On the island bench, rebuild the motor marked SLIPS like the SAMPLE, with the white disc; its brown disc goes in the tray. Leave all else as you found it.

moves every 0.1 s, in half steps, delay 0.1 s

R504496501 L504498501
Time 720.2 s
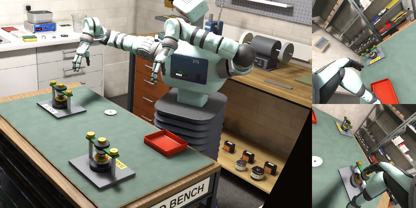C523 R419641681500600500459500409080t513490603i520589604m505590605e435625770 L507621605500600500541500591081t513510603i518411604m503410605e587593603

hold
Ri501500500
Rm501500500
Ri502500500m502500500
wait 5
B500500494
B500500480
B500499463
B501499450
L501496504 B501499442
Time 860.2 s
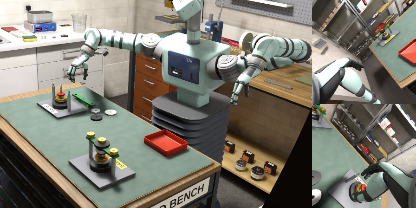C523 R416648657499600499426499433047t513510605i520569606m505569605e424619746 L579621562500600500564500577081t513510603i518411604m503410605e648591627

R425504513
R450516508
R474526505
R491518503
R499504502
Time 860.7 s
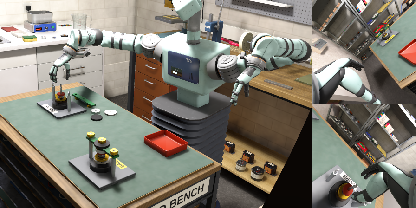C523 R398651659499600499426499433047t513509605i520569606m505570605e424622749 L579620562500600500564500577081t513510603i518411604m503410605e648591627

hold
hold
R501510502
R501524502
R502536501
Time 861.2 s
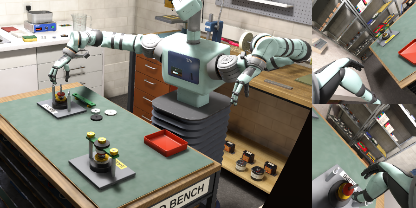C523 R398653660499600499426499433047t513509605i520569606m505570605e424623749 L579620562500600500564500577081t513510603i518411604m503410605e648591627

R502544501
R501542502
R503536503t500503500i500497500m500497500
R503526503t500505500i500495500m500495500e501524498
R502518501m500495500e501520498
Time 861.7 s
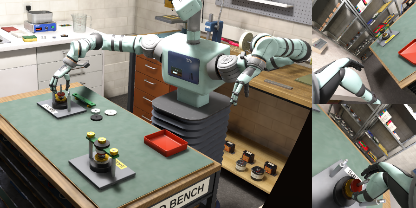C523 R398665660499600499426498433046t513510605i520568606m505569605e424628750 L579620562500600500564500577081t513510603i518411604m503410605e648591627

R499510502t500504500i500496500m500495500
Rm500499500
Rt500507499i500496499m500497499
Rt500504500i500496500m500496500
Rt500504500i500495500m500495500
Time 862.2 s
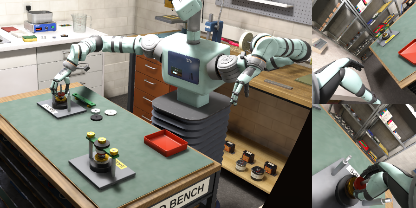C523 R398668659499600499426498433034t513516605i520562605m505563605e424630750 L579620562500600500564500577081t513510603i518411604m503410605e648591627

Rt500499500i500501500m500496500
Rt500503499i500499499m500500499
Rt500508498i500498499m500499499
Rt501511498i500496499m500498499
Rt500507499i500497500
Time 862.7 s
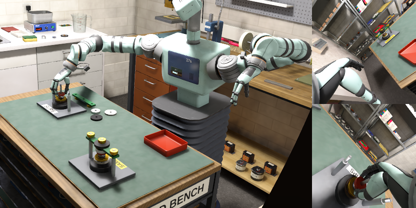C523 R398668660499600499426498433030t513518604i520560605m505561605e424630750 L579620562500600500564500577081t513510603i518411604m503410605e648591627

hold
hold
R502484501t501507499i499496499m500496499
R502468501
R501454502
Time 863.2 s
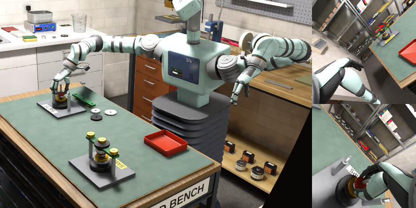C523 R398667659499600499426499433029t513519604i520560605m505561605e424630750 L579620562500600500564500577081t513510603i518411604m503410605e648591627

R501446502
R502442501
R502444501
R512450495
R527458487
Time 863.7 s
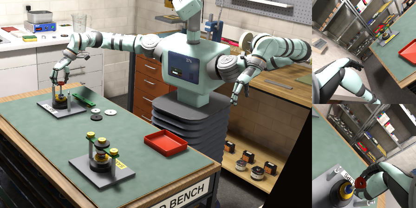C523 R398653659499600499426498433029t513518604i520560605m505560605e424624749 L579620562500600500564500577081t513510603i518411604m503410605e648591627

R550476473
R568492462
R578502457
R583508454t501509498i500496499
R578528457t501510498i500495499m500496499
